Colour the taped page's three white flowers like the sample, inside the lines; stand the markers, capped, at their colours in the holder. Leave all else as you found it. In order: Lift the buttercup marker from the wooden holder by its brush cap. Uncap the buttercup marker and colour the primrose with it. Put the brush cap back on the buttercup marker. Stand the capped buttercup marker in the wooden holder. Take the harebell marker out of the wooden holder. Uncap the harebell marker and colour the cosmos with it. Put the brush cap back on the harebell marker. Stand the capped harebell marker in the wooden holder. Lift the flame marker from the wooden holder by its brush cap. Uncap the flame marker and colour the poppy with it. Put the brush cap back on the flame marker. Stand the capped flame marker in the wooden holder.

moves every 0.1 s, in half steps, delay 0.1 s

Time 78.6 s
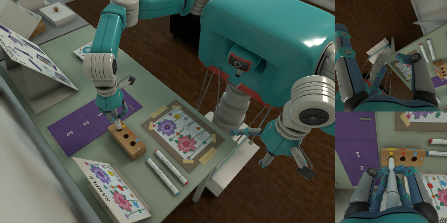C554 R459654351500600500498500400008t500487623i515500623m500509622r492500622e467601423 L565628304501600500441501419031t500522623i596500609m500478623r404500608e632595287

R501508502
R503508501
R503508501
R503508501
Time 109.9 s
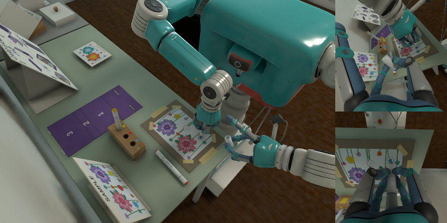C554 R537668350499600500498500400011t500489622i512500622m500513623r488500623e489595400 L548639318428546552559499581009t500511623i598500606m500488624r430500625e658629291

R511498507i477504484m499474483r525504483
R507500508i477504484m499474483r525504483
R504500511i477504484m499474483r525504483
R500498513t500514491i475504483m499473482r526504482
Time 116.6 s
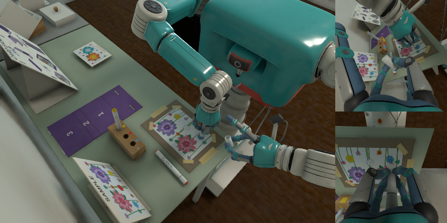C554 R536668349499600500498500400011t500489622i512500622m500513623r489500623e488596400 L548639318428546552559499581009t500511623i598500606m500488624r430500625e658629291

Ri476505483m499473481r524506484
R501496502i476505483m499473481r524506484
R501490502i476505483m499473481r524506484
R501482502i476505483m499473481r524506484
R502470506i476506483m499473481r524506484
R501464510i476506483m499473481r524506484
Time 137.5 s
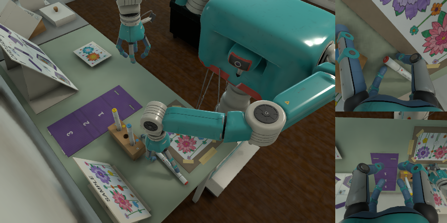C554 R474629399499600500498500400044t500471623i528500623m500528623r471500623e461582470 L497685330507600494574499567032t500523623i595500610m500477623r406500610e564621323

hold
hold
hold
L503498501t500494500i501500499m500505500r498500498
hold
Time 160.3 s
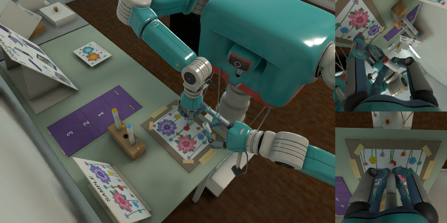C554 R523668364500600500498500400011t500489622i512500623m500513623r488500623e476593413 L533639328428546552441501419009t500510622i575500623m500487622r404500609e639636289

R495498504t500516490i473502481m499474483r528502480
R494498502t500515491i475503483m499476484r526503482
R496498499i475503483m499476484r526503482
R497498497i475503483m499476484r526503482
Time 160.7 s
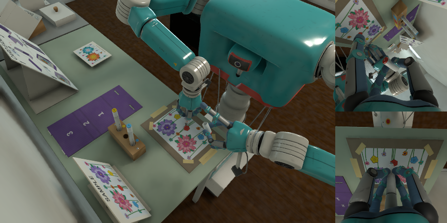C554 R522668364499600500498500400011t500489622i512500623m500513623r488500623e475593414 L533639328428546552441501419009t500510622i575500623m500487622r404500609e639636289

R498498494i475503483m499476485r526503482
R496498495i475503483m499476485r526503482
Ri475503483m499476485r526503482
R496500499i475503483m499476484r526503482
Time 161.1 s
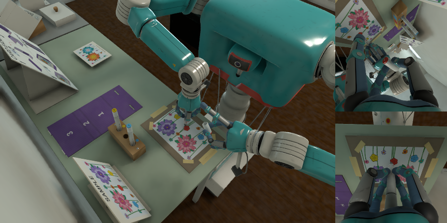C554 R521668363500600500498500400011t500489622i512500623m500513623r488500623e475593414 L533639328428546552441501419009t500510622i575500623m500487622r404500609e639636289

R495498497i475503483m499476484r526503482
R496498495t500516490i474503482m499475483r527503481
R500498494t500515491i475503483m499476484r526503482
R503498495i475503483m499476485r526503482
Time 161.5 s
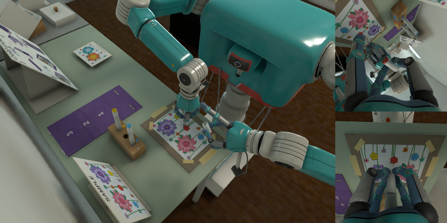C554 R521668362499600500498500400011t500489622i512500623m500513623r488500623e475593413 L533639328428546552441501419009t500510622i575500623m500487622r404500609e639636289

R505498496i475503483m499476485r526503482
R504498494i475503483m499476485r526503482
R503498495i475503483m499476484r526503482
R501498496i475503483m499476484r526503482
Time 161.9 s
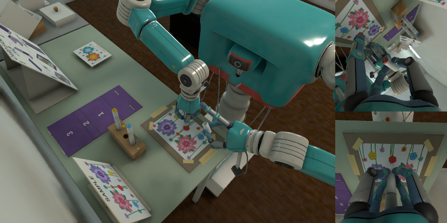C554 R521668360499600500498500400011t500489622i512500623m500513623r488500623e476593412 L533639328428546552441501419009t500510622i575500623m500487622r404500609e639636289

R503498495i475503483m499476484r526503482
Ri475503483m499476484r526503482
R502498499i475503483m499476484r526503482
Ri475503483m499476484r526503482
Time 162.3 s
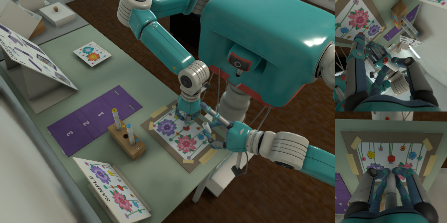C554 R521668360499600500498500400011t500489622i512500623m500513623r488500623e476594412 L533639328428546552441501419009t500510622i575500623m500487622r404500609e639636289

Ri475503483m498476484r526503482
Ri475503483m498476484r526503482
R501492502i475503483m498476484r526503482
R501484502i475503483m498476484r526503482
R503474503i475503483m498476484r526503482
R508466506i475503483m498476484r526503482
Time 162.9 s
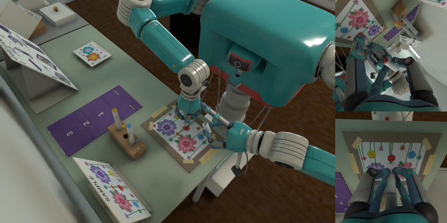C554 R521666360499600500498500400011t500489622i512500623m500513623r488500623e476592412 L533639328428546552441501419009t500510622i575500623m500487622r404500609e639636289

R509466508i475503483m498476484r526503482
R506474506i475503483m498476484r526503482
R503486503i475503483m498476484r526503482
Ri475503483m498476484r526503482
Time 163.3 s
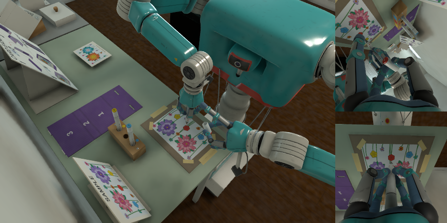C554 R522661361499600500498500400011t500489622i512500623m500513623r488500623e476589413 L533639328428546552441501419009t500510622i575500623m500487622r404500609e639636289

Ri475503483m498476484r526503482
Ri475503483m498476484r526503482
Ri475503483m498476484r526503482 Li496500501r496500495
Ri475503483m498476484r526503482 Li501500499
Ri475503483m498476484r526503482 Li486500505
Ri475503483m498476484r526503482 Li485500504r495500495
Ri475503483m498476484r526503482 Li485500504
Ri475503483m498476484r526503482 Li485500503r496500496
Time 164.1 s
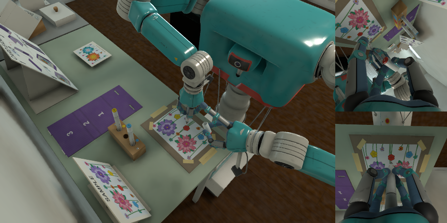C554 R522661361499600500498500400011t500489622i512500623m500513623r488500623e476589413 L533639328428546552441501419009t500510622i562500627m500487622r401500606e639636289

Ri475503483m498476484r526503482 Li485500502r499500499
Ri475503483m498476484r526503482 Li485500501
Ri475503483m498476484r526503482 Li485500500
Ri475503483m498476484r526503482 Li485500499
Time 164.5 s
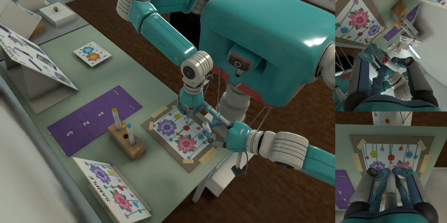C554 R522661361499600500498500400011t500489622i512500623m500513623r488500623e476589413 L533639328428546552441501419009t500510622i545500629m500487622r399500604e639636289

Ri475503483m498476484r526503482
Ri475503483m498476484r526503482
Ri475503483m498476484r526503482
Ri475503483m498476484r526503482
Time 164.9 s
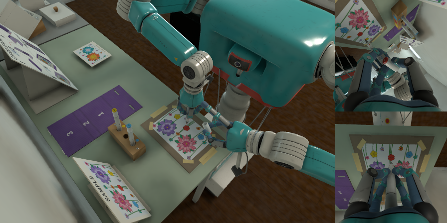C554 R522661361499600500498500400011t500489622i512500623m500513623r488500623e476589413 L533639328428546552441501419009t500510622i533500628m500487622r399500604e639636289

R500490500497498499500i475503483m498476484r526503482 L503506503
R499478498496498495500i475503483m498476484r526503482 L504520507
R496470493489496487500i475503483m498476484r526503482 L507544515
R491470486482492476500i475503483m498476484r526503482 L509572522
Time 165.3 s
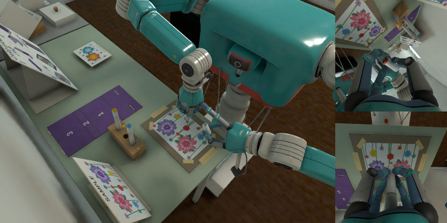C554 R522656359507600494500494400011t500489622i512500623m500513623r488500623e474589416 L534647330428546552441501419009t500510622i532500628m500487622r399500604e641639290

R488474481478488469500i475503483m498476484r526503482 L511596528
R486478477474486466500i475503483m498476484r526503482 L512608532
R486480475472486465500i475503483m498476484r526503482 L511602528
R486480475469488464500i475503483m498476484r526503482e469546548 L508590518
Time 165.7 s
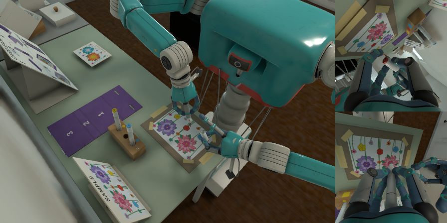C554 R519652354533592478506474404011t500489622i512500623m500513623r488500623e466597426 L536669336428546552441501419009t500510622i532500628m500487622r399500604e645650296

R492492475473490469500i475503483m498476484r526503482 L506568511
R504512473480492477500i475503483m498476484r526503482 L504542505
R513522477487494485500i475503483m498476484r526503482 L503522501
R515520487i475503483m498476484r526503482
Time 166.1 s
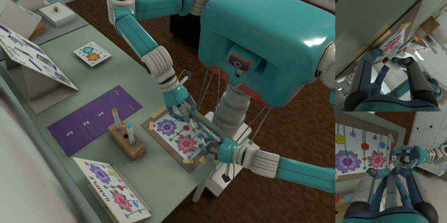C554 R520654349548582469506461408011t500489622i512500623m500513623r488500623e463607430 L537678337429546553441501419009t500510622i531500628m500487622r399500604e646656299

R511514494497500499500i475503483m498476484r526503482 Li486500496
Ri475503483m498476484r526503482 Li486500496
Ri475503483m498476484r526503482
Ri475503483m498476484r526503482 L501496502
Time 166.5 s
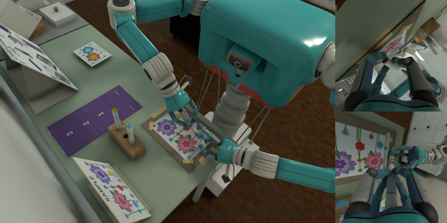C554 R521656348549581468506460408011t500489622i512500623m500513623r488500623e463609429 L537678336429546552441501419009t500510622i523500626m500487622r399500604e646656299

R503496501i475503483m498476484r526503482 Li494500499
R506500500t500514491i475503483m498476484r526503482
R513504500i475503483m498476484r526503482
R516512497i475503483m498476484r526503482
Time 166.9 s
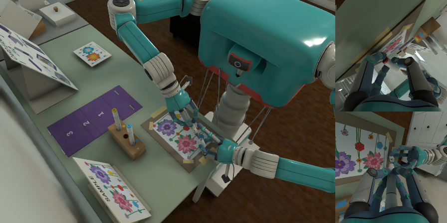C554 R523657348548581468506460408011t500488622i512500623m500513623r488500623e463609429 L537678337429546552441501419009t500510622i523500627m500487622r399500604e646656299

R515516495i475503483m498476484r526503482
R515520493i475503483m498476484r526503482
R514520491i475503483m498476484r526503482
R514518491i475503483m498476484r526503482
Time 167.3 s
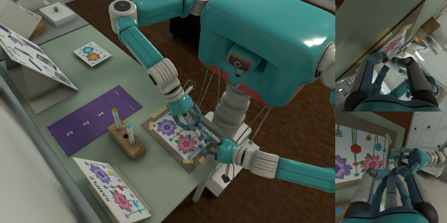C554 R526661346548581468506460408011t500488622i512500623m500513623r488500623e465612426 L537678337429546552441501419009t500510622i523500627m500487622r399500604e646656299

R513516494i475503483m498476484r526503482
R510514497i475503483m498476484r526503482
R508510498i475503483m498476484r526503482
R506506498i475503483m498476484r526503482
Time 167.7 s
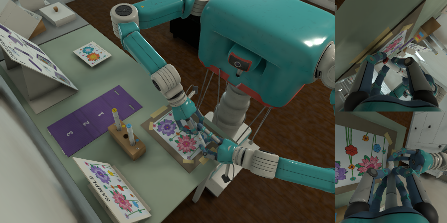C554 R528665344548581468506460408011t500489622i512500623m500513623r488500623e466613424 L537678337429547552441501419009t500510622i523500627m500487622r399500604e646656299

Ri476503483m498476484r526503482
Rt499516490i473503480m498473481r529503478
Rt499518488i470503477m498470478r532503475
Rt499520486i468503474m498468475r534503472
R506504500i468503474m498468475r534503472
R508508498i468503474m498468475r534503472
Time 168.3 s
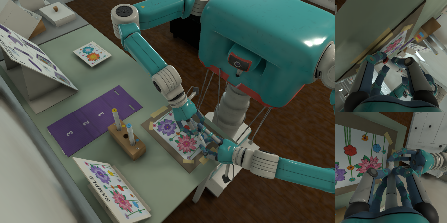C554 R528665344548581468506460408010t500489622i512500623m500512623r488500623e466614423 L537678336429547552441501419009t500510622i523500627m500487622r399500604e647656299

R511512496i468503474m498468475r534503472
R513516496i468503474m498468475r534503472
R513518496i468503474m498468475r534503472
R515520495i468503474m498468475r534503472
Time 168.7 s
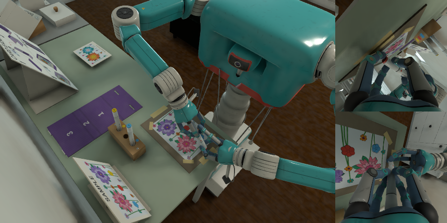C554 R529666343548581467506460409010t500489622i512500623m500512623r488500623e467615422 L538679336429548552441501419009t500510622i524500627m500487622r399500604e647655300

R517524494t500521485r533500473
R518528492
R519528494
hold
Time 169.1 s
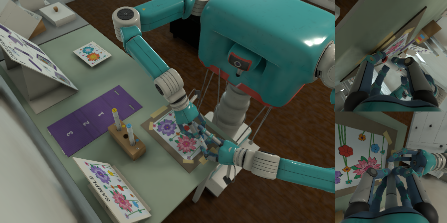C554 R529667343548582467506460409010t500489622i512500623m500512622r489500623e467615422 L538680336430549551441501419009t500510622i524500628m500487622r399500604e647655299

R517526494
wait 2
R512518498
R507508502e500500500
R500498506
